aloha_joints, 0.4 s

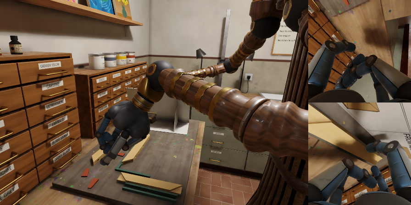R joints 81 60 -108 101 45 -62 30, 655 -452 932, 36 0 -93, 93 1 36, 6, tips 0 34 122, 34 0 179, 0 60 179, -34 0 179. L joints 91 63 -104 131 31 -82 63, 598 446 1107, 52 20 -83, -78 -30 -55, 0, tips 0 -32 118, 27 0 179, 0 4 158, -27 0 179. Torso joints 545. Base. Camera 331 886 1423, 26 -92 -29, -96 -28 2
[1.580, 1.099, -1.820, 2.279, 0.534, -1.426, 1.103, 0.00, 0.000, -0.032, 0.118, 0.027, 0.000, 0.179, 0.000, 0.004, 0.158, -0.027, 0.000, 0.179, 1.420, 1.039, -1.881, 1.771, 0.793, -1.087, 0.530, 0.03, 0.000, 0.034, 0.122, 0.034, 0.000, 0.179, 0.000, 0.060, 0.179, -0.034, 0.000, 0.179, 0.545, 0.000, 0.000, 0.000]

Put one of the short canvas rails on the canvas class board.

[1.580, 1.099, -1.819, 2.279, 0.534, -1.426, 1.103, 0.00, 0.000, -0.034, 0.122, 0.027, 0.000, 0.179, 0.000, 0.014, 0.151, -0.027, 0.001, 0.179, 1.420, 1.035, -1.883, 1.765, 0.790, -1.084, 0.528, 0.03, 0.000, 0.034, 0.121, 0.034, 0.000, 0.179, 0.000, 0.060, 0.179, -0.034, 0.000, 0.179, 0.545, 0.000, 0.000, 0.000]
